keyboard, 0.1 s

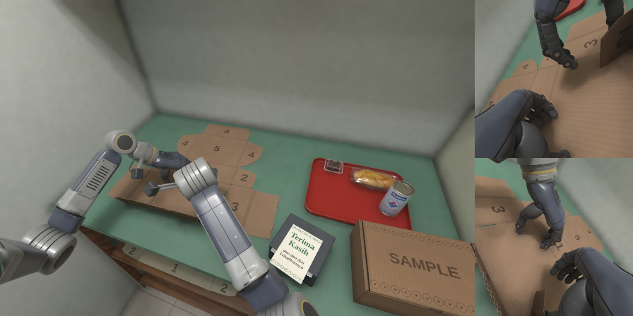R -137 528 395, 0 100 2, -18 -2 98, 54, tips 14 12 124, 21 81 125, 4 82 125, -12 82 122, -27 84 109. L -231 575 493, 0 100 1, -94 0 -33, 53, tips 15 -14 124, 21 -81 125, 4 -84 125, -12 -82 122, -28 -84 109. Base. Camera 1411, -4 69 72, 100 6 0

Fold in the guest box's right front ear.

R> a12 f3 s5 q1 x1 L> x15 index 0 -1 0
